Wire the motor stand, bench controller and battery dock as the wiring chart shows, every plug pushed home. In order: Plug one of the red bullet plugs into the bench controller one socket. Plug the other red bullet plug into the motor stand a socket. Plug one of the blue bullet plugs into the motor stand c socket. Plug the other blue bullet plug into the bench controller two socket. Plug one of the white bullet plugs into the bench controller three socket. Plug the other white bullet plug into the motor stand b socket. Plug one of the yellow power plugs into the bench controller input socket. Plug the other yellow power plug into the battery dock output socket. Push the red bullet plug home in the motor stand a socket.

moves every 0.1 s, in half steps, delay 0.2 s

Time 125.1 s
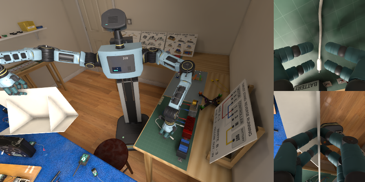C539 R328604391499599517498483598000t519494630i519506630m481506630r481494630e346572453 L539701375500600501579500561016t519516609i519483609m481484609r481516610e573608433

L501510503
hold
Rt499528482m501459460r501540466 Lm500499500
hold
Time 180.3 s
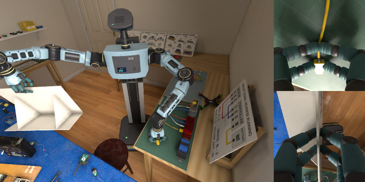C539 R335604395500599517503483598000t519494630i519506630m481506630r481494630e356573456 L519704368500600500600500510000t519505609i519494609m481486608r481513607e566611414

L508454497500478500500
L511464494500470500500
L515476491500464500500
L516484490500460500500
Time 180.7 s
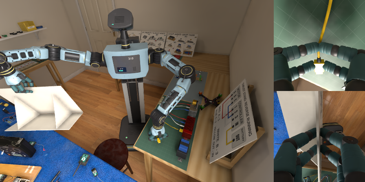C539 R335604395500599517503483598000t519494630i519506630m481506630r481494630e356572456 L520696367500600500597500524000t519505609i519494609m481486608r481513607e569606415

L517486486500458500500
L519488487500456500500
L520490485500456500500
L522490486500456500500e500494500
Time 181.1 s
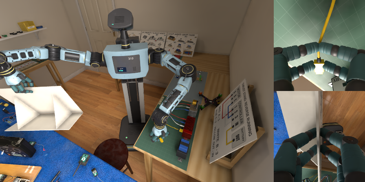C539 R335604395500599517503483598000t519494630i519506630m481506630r481494630e356572456 L522694365500600500590500544000t519505609i519494609m481486608r481513607e570606415

L522490486500456500500e500496500
L520492485500456500500e498496499
L520498485498456499500e496502498
L522510486498458499500e495506498
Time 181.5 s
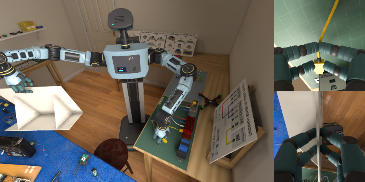C539 R335604395500599517503483598000t519494630i519506630m481506630r481494630e356572456 L526692362500600501574499567000t519505609i519494609m481486608r481513607e570605416

L524522487500462500500e494510499
L522530490499468502500
L516530494499476502500
L512520499498486499500
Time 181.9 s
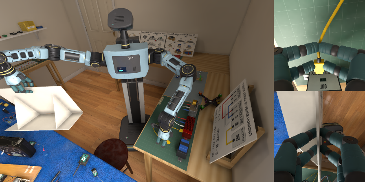C539 R335604395500599517503483598000t519494630i519506630m481506630r481494630e356572456 L529694359500600501555499584000t519505609i519494609m481486608r481513607e570606415

hold
hold
hold
hold
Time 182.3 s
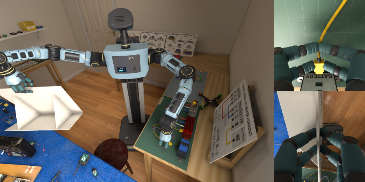C539 R335604395500599517503483598000t519494630i519506630m481506630r481494630e356572456 L531698358500600500548500588000t519505609i519494609m481486608r481513607e569608415

L517498492501502503500
L531498485502504505500
L536498483
Ri500459462r500541461 L533498486501502503500
L526498490
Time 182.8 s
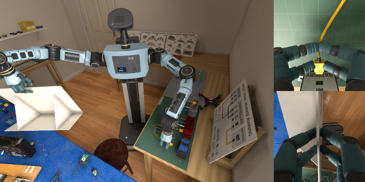C539 R335604395500599517503483598000t519494630i519506630m481506630r481494630e356572456 L534698357499600501549500587000t519505609i519494609m481486608r481513607e570609416

L521498492
L519500493
L518500495
L518500495
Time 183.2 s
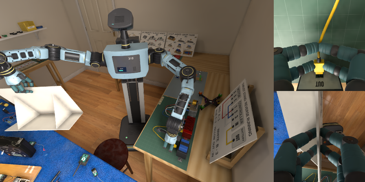C539 R335604395500599517503483598000t519494630i519506630m481506630r481494630e356572456 L538697355498600501549500587000t519505609i519494609m481486608r481513607e570609416

L516498494
hold
hold
L510500498
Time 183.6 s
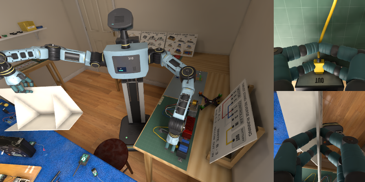C539 R335604395500599517503483598000t519494630i519506630m481506630r481494630e356572456 L540698353498600501550500587000t519505609i519494609m481486608r481513607e570610416

hold
hold
L513500495
L519500493
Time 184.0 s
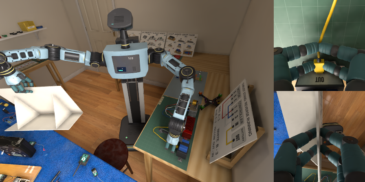C539 R335604395500599517503483598000t519494630i519506630m481506630r481494630e356572456 L540697353498600501550500587000t519505609i519494609m481486608r481513607e570610416

L524500491
L526500490
L527502488
L527502488501500503500
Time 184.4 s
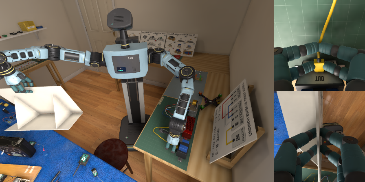C539 R334604396500599517503483599000t519494630i519506630m481506630r481494630e356572456 L541697353499600501550500587000t519505609i519494609m481486607r481513607e569610416

L525502489501500503500
hold
hold
L515500496
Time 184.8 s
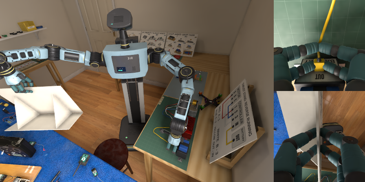C539 R334604396500599517503483599000t519494630i519506630m481506630r481494630e356572456 L542697352498600501550500587000t519505609i519494609m481486607r481513607e569610416

L510500498
L504500502
L498500504
hold
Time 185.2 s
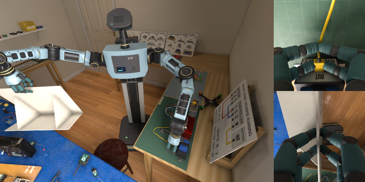C539 R334604395500599517503483598000t519494630i519506630m481506630r481494630e356572456 L542697352498600501550500587000t519505609i519494609m481486607r481513607e569610416

hold
hold
L500498504
L498500505
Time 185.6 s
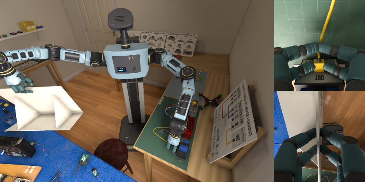C539 R335604395500599517503483598000t519494630i519506630m481506630r481494630e356572456 L541698353498600501550500587000t519505609i519494609m481486607r481513607e570610416

hold
hold
L496498505
hold
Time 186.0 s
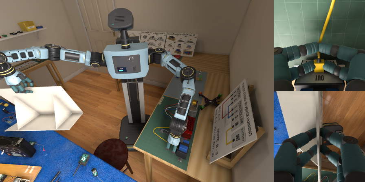C539 R335604395500599517503483598000t519494630i519506630m481506630r481494630e356572456 L541698353498600501550500587000t519505609i519494609m481486607r481513607e570610416

hold
L501498503
hold
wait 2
L501498503
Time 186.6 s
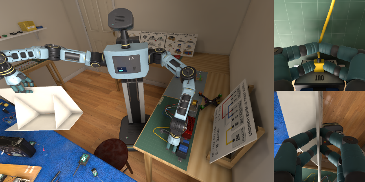C539 R335604395500599517503483598000t519494630i519506630m481506630r481494630e356572457 L541698353498600502550500587000t519505609i519494609m481486607r481513607e570610416

hold
Rt499528480i500459461r500541462
Rm500460463
R509498504 Lt500487488i500519481m500519484r500482484
R531506503500498500500 Lt500494493i500512488m500513490r500488490
R558516502 Lt500508498i500496497m500501498r500500498
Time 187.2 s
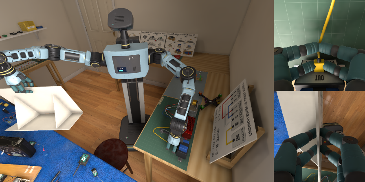C539 R335604395500599517503483598000t518494630i519506630m481506630r481494630e356572457 L541698353498600502550500587000t519505609i519494609m481486607r481513607e570610416

R583526501500496500500 Lt500516500i500485500m500492501r500508501
R599530499501496498500e488526501 Lt500518502i500482501m500491502r500509502
R606532498503496499500e492526494 Lt500512502i500486502m500491502r500509502
R608532499503496499500e496518489 L500494504t500505501i500494501m500495501r500505501
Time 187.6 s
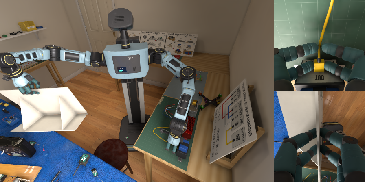C539 R345608395499599517501483599000t518494630i519506630m481506630r481494630e354574459 L541697353498600502550500587012t519515608i519487607m481483608r481517608e570610416

R610532500501496498500e501504494 L492472507500504500500m500499500r500501500
R609532501501494498500 L481448513501508503500
R609530506 L468432523503512503500
R610528509501494498500 L456428535503514503500
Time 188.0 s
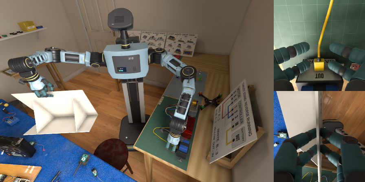C539 R364614394498598518499482598000t518494630i519506630m481506630r481494630e353578458 L540695353498600501551500586029t519523609i519477609m481477609r481523609e570609416

R612526514502492496500 L436430548503516503500
R612522520503488497500 L419436558504518506500
R611518526505486498500e519478473 L406450567505518504500e495476496
R609512530505486498500e524470471 L399466573506520505500e485482489
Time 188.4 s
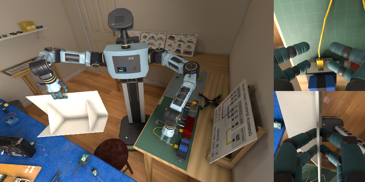C539 R385620396497598519493481598000t518494630i519506630m481506630r481494630e355576455 L529681360496600503559500581029t519523609i519477609m481477609r481523609e574602419

R609512532503486497500e528468469 L394482577506520505500e475488482
R610510535503486497500e531468466 L394492577506520505500
R610510535503484497500e537468462 L394498579506518505500
R610510535505484498500e544466456 L394500577505518504500
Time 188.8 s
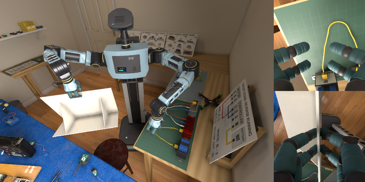C539 R404623401495598521485478596000t518494630i519506630m481506630r481494630e359571450 L511677373494600506568500573029t519523609i519477609m481477609r481523609e571600416

R610510535505486498500 L399500573504518506500
R610512535504486500500 L408500566504516506500
R610512535503486499500 L427500555505512504500
R610512535503484497500 L449498540503508503500
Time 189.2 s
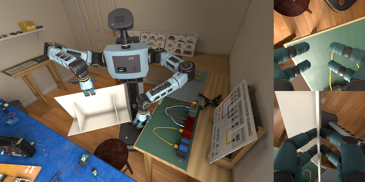C539 R421625406493597523477476594000t518494630i519506630m481506630r481494630e365566444 L495677384493599509575500566029t519523609i519477609m481477609r481523609e565600413

R610510535503486497500e573474450 L471498524
R610510535505486498500e580476451
R610510535505486498500e585480453
R606510533505486498500
